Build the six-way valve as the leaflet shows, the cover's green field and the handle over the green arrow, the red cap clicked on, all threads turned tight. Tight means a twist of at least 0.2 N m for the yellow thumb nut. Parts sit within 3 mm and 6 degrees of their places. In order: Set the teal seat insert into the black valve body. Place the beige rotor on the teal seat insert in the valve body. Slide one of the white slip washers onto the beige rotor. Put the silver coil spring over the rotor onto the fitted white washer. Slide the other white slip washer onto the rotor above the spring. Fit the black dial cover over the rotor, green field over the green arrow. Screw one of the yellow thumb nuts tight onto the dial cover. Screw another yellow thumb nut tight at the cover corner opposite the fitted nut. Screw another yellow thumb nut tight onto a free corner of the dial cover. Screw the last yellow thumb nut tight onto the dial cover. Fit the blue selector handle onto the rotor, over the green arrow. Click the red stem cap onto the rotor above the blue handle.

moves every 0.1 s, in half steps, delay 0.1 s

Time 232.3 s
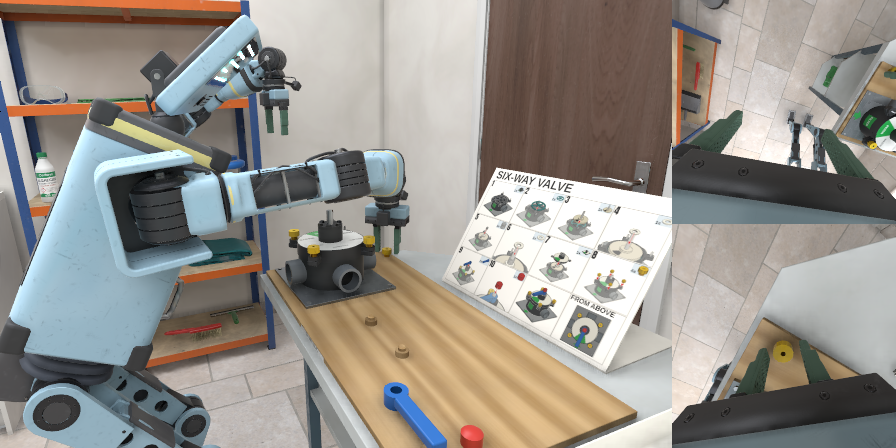C516 R532605538500600500592500460040e502539467 L454527604500600500547500412110e386508614

R500500500500500500467
hold
R500486500
R500462500500498500500
R494444497500488500500
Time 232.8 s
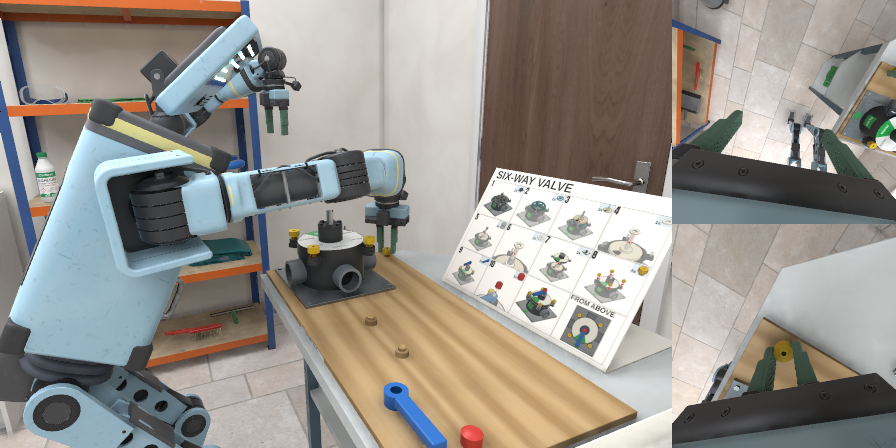C516 R532603538500600500592500460024e502537467 L454527604500600500547500412110e386508614

R483440490500474500500
R470440484500464500500
R459438477500462500500e512456462
R454440473498462500500e507456459
R452444474498462502500e505464461
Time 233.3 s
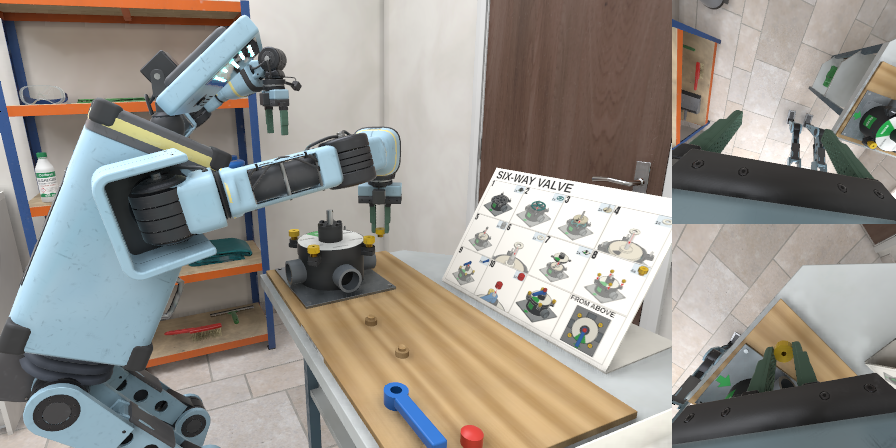C516 R526588535501600501599499484024e504529460 L454527604500600500547500412110e386508614

R450446474500464502500e504464465
R448450472500464500500
R446458470500462500500
R446472468498462500500
R450494470498464500500
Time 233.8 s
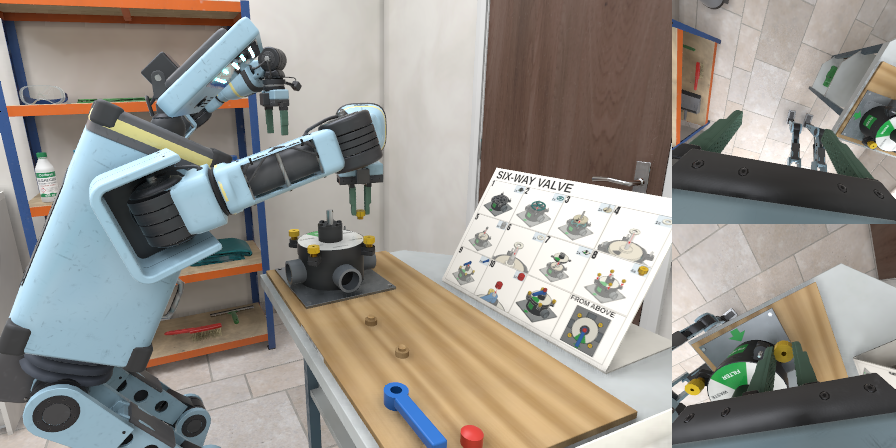C516 R512574527501600501598499519024e505520449 L454527604500600500547500412110e386508613

R459514477500464502500
R472520485500474502500
R489512493500488500500
hold
hold
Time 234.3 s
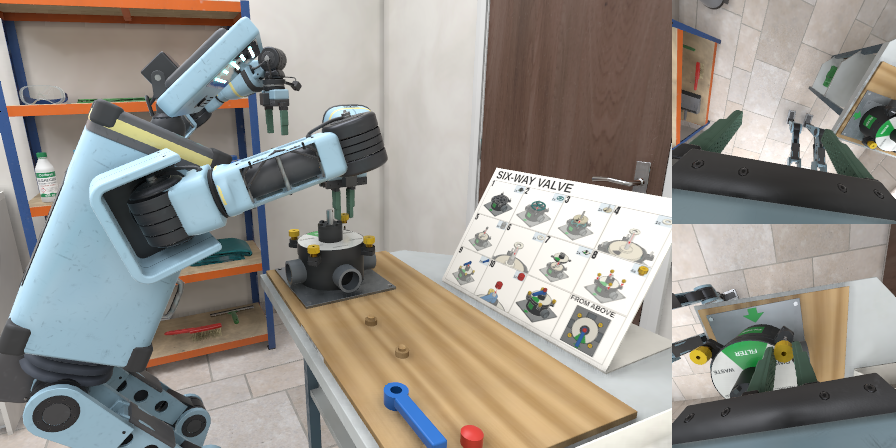C516 R503576522500600500590500545024e507521444 L454527604500600500547500412110e386508614

R502510504
R503518506e499500508
R502520504
R500518502
R500520500
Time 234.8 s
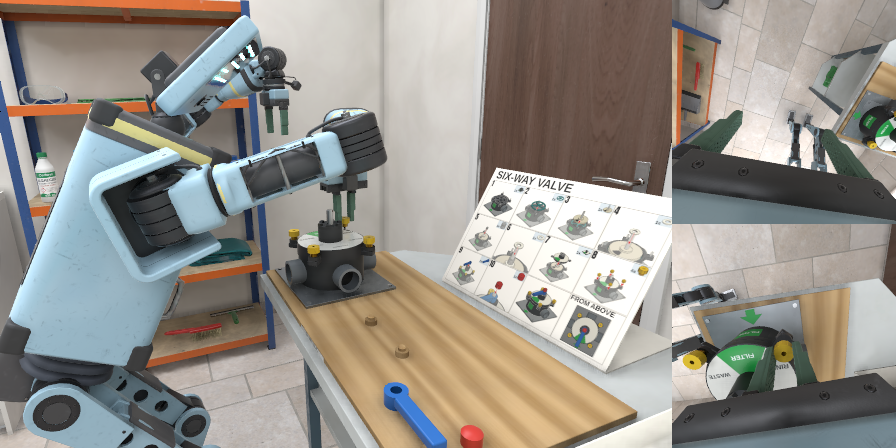C516 R503579522500600500590500544024e507522445 L454527604500600500547500412110e386508614

R502516500500508500500
R502508500500546500500
R502508500498586502500
R502510500498604502500e496486498
R502508500500606502500e494480501
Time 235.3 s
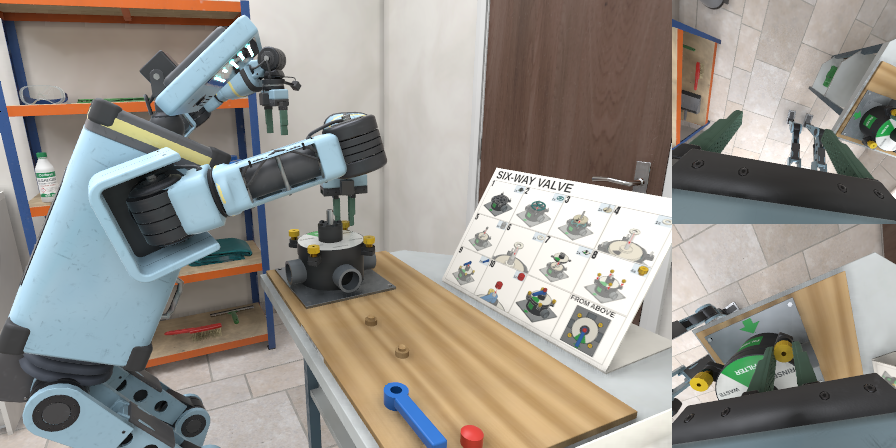C516 R503581523500600500599500513024e507522445 L454527603500600500547500412110e386508614

R502508500500608502500
R502508500500608502500
R502508500500608502500e496488500
R502508500500608502500e494484503
R502508500500608502500e494484501
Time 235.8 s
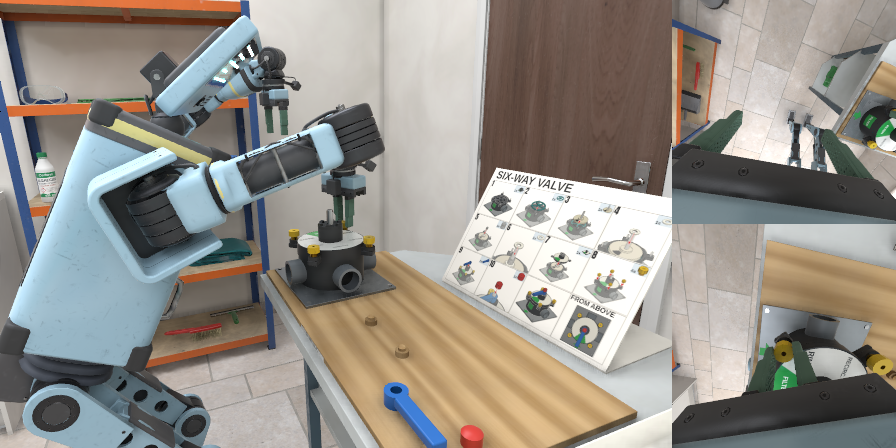C516 R503581523501600500556500417024e505516446 L454527603501600500547500412110e386508614

R502508500500608504500e494486503
R502508500500608504500e492482503
R502508500500608502500
R502508498500608502500
R502508498500608502500e492484503
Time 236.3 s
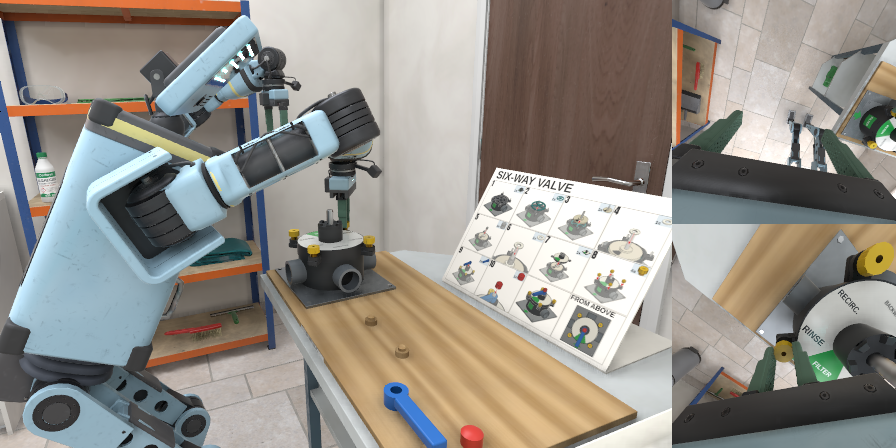C516 R503581523501600500460500409024e503511447 L454527603500600500547500412110e386508614

R502508498500608502500e489478505
R502508498498600502500e489480507
R502508498498562502500
R502508498500524500500
hold
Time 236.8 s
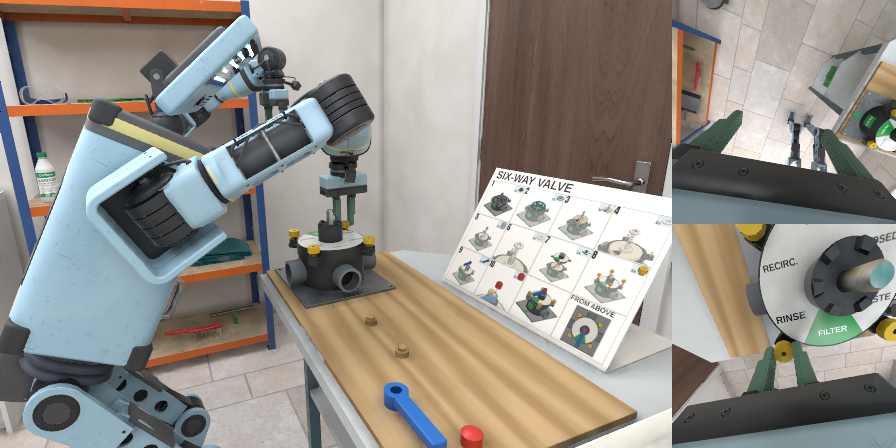C516 R503581523500600500408501462024e501506447 L454527604501600500547500412110e386508614

hold
R502508498498500500511
hold
hold
hold
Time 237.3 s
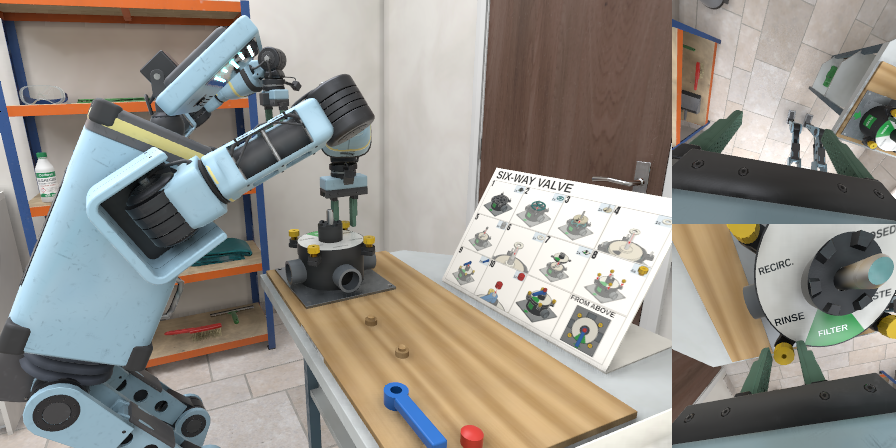C516 R503582522500600500407500464035e501507448 L454527604500600500547500412110e386508614

R500498500502492500500
R500500500502456500500
R500500500500416500500e510518497
R500500500500398500500
R500500500500394498500
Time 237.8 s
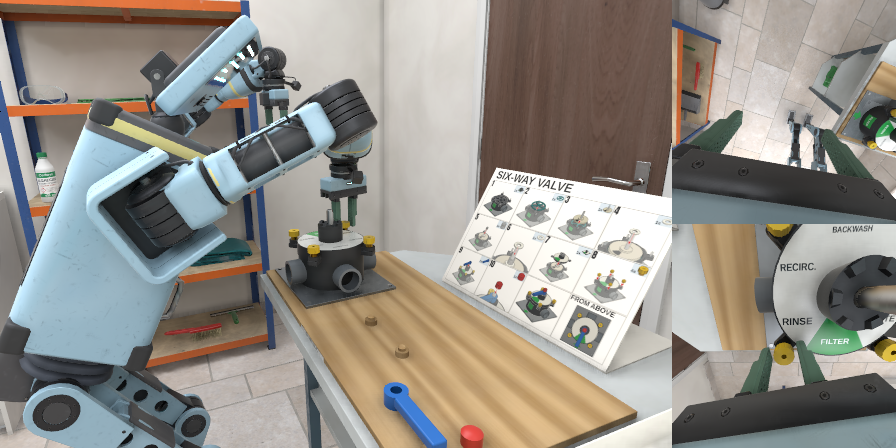C516 R503582522500600500424500435035e502509447 L454527603500600500547500412110e386508614

R500500500500394498500e508518499
R500500500500394500500
R500500500500394500500
R500500500500394500500e506514497
R500500500500394498500
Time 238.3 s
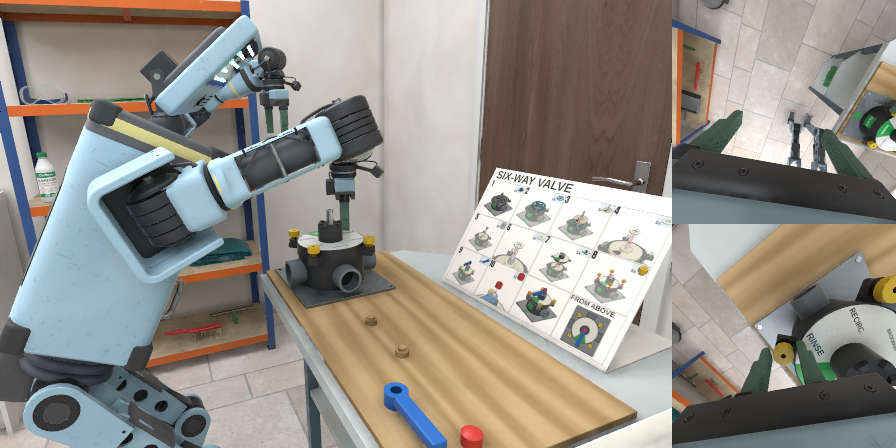C516 R503582522500600500524500403035e505516446 L454527604500600500547500412110e386508614

R500498502502394498500
R500500500500394500500e506516497
R500500500500394500500
R500500500500394498500
R500500500500394498500e504514500
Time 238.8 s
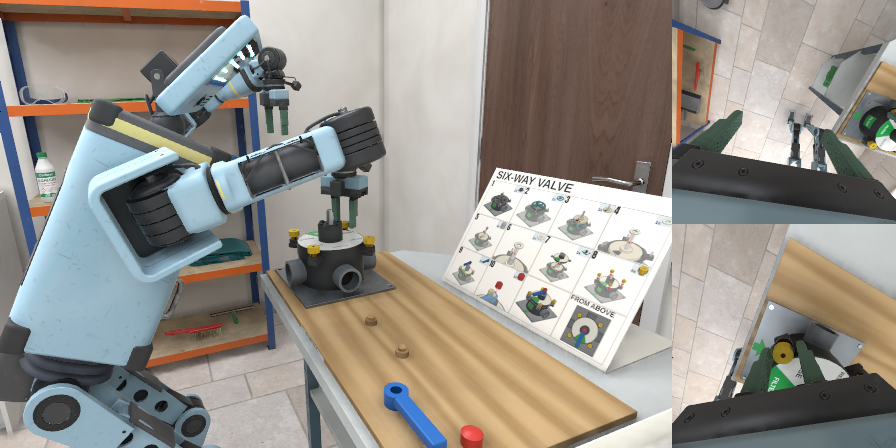C516 R503581523500600500591500459035e506519446 L454527604500600500547500412110e386508614

R500500500500394500500
R500500500500394500500e504514500
R500500500502394498500
R500500500502394498500e502508500
R500502500500394500500
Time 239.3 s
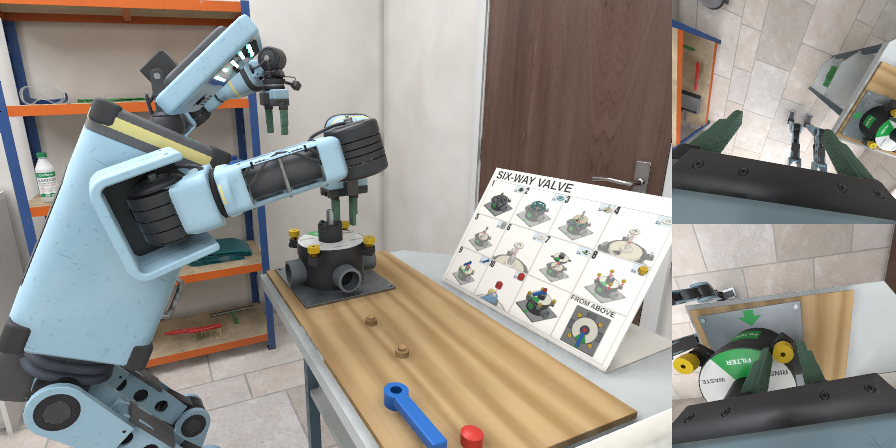C516 R503581523500600500583500555035e508524445 L454527603501600500547500412110e386507614

R500498502500394500500
R500498500500394498500e502510502
R500500500500394498500
R498500500502392500500e502508500
R500502500500394500500
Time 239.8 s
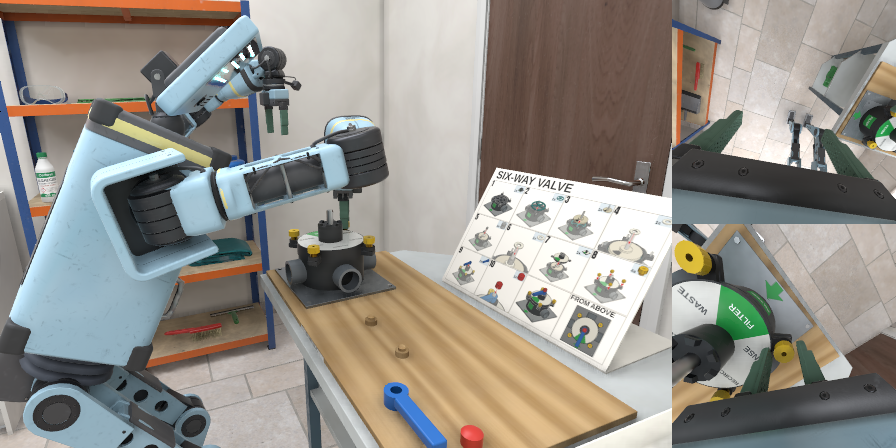C516 R503581523500600500487500599035e508527445 L454527603500600500547500412110e386508614

R500498500500394498500e502510498
R500500500502394498500
R500500500502394500500e502506498
R500500500500402500500
R500498500500438500500
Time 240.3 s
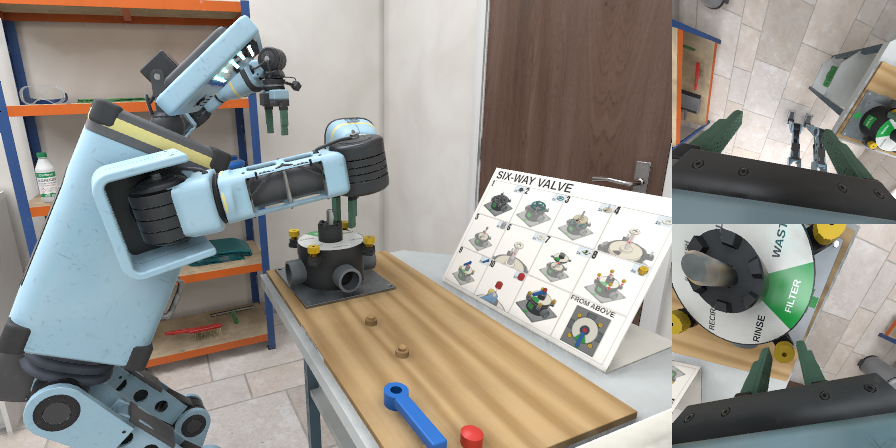C516 R503581523500600500414500551035e509530445 L454527604500600500547500412110e386508614

R500500502500478500500
hold
hold
R500500500500500500465
hold
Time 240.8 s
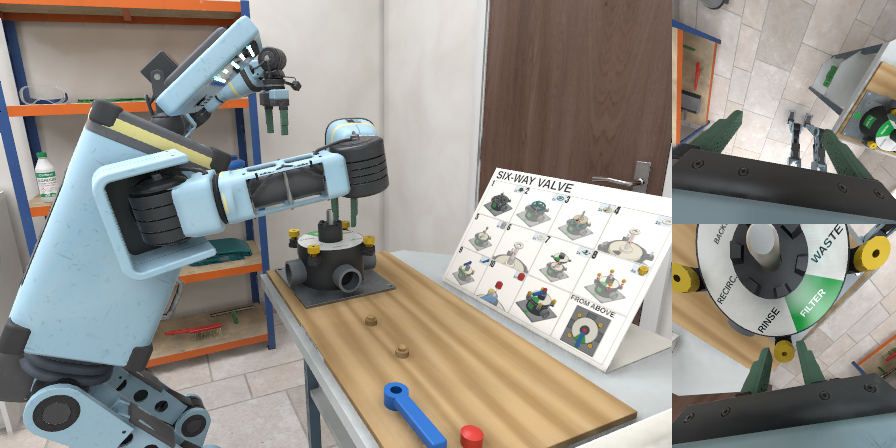C516 R503581523500600500403500526032e509530446 L454527604500600500547500412110e386508614

hold
hold
R500500498500508500500
R500500498500546500500
R500500500500584500500e498486500
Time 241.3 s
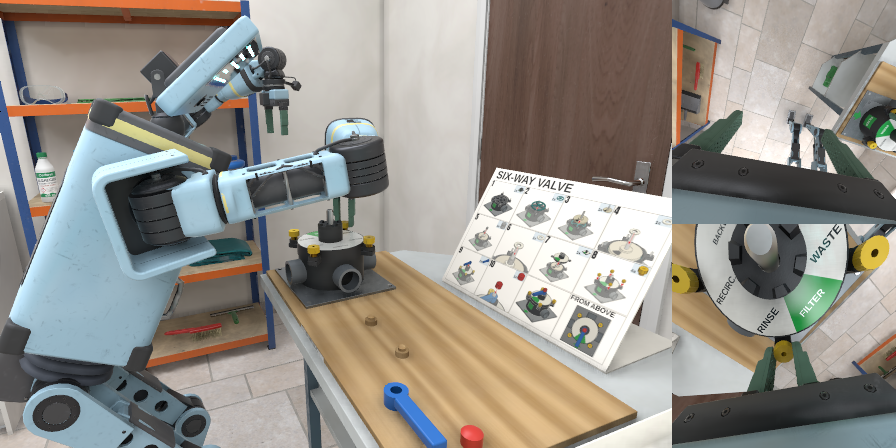C516 R503581523500600500405500532024e509530446 L454527604500600500547500412110e386508614

R500500500500602500500
R500500500500606502500
R500500500498606502500e500492500
R500500500498606502500
R500500500500606502500e498488498
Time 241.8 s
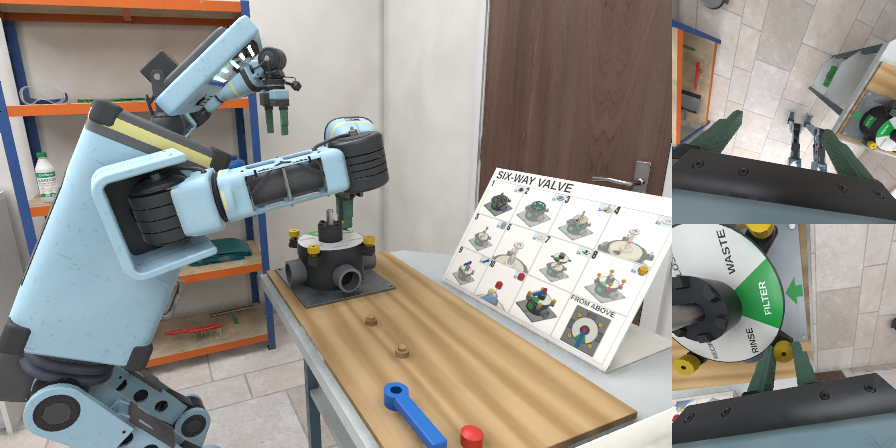C516 R503581523500600500473500596024e508527446 L454527603500600500547500412110e386508614

R498500500500606502500
R498500500500606502500e496484500
R498500502500606502500
R498500502500604502500
R500500502500606502500e498490498
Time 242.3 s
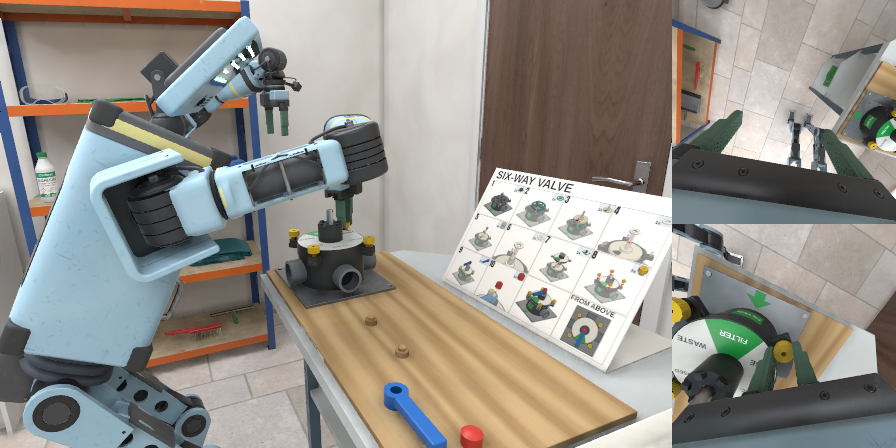C516 R503581523501600500567500574024e508524446 L454527603500600500547500412110e386508614

R500500502500606502500
R500500502500606502500e496484498
R500500502500606502500
R500500504500606502500e496486498
R500500504502606502500
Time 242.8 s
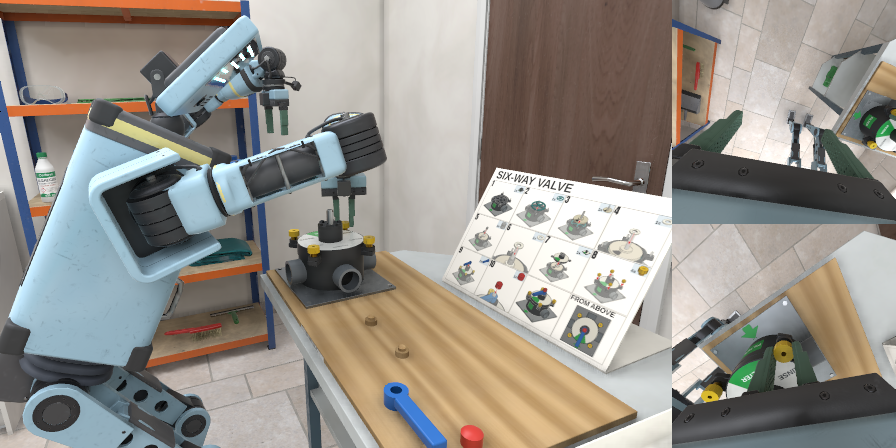C516 R503581522501600499600499494024e507521446 L454527603500600500547500412110e386508614

R500500504502606502500e496486498
R500500504502606502500
R502500504502606502500e494482501
R502500502502606502500
R502500502502606502500e492478499
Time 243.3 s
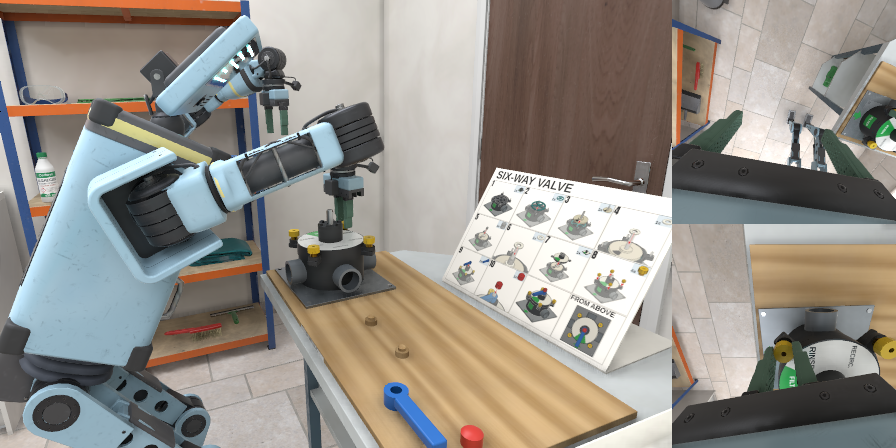C516 R503581523501600499539499408024e505515446 L454527603500600500547500412110e386508614

R502500502502606502500
R502500502502606502500
R502500502502608502500e492480499
R502500502502606502500
R502500502500606500500
